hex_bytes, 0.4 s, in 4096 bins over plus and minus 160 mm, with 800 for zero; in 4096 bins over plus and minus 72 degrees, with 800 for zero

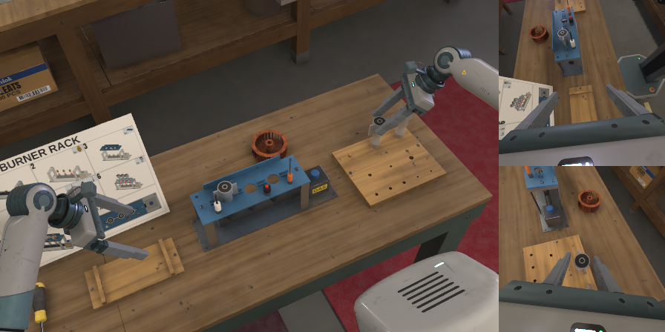R 302 1037 958, -57 82 1, 2 0 100, 56. L -326 965 582, 51 83 23, 41 0 -91, 120. Base. Camera 1162, -5 78 62, 100 6 0

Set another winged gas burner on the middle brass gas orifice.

7F98007FF800800800E06800800800800800800108800800800
